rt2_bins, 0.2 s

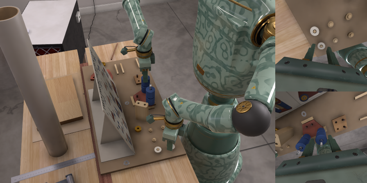R 358 -114 122, -1 0 -100, -25 -97 0, 47. L 370 217 48, 0 1 -100, -65 -76 -1, 39. Base. Camera 679 791 959, -21 -68 -70, -94 33 -3

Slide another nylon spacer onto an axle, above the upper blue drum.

0 140 120 136 128 128 126 210 128 128 120 128 128 128 165 128 128 128
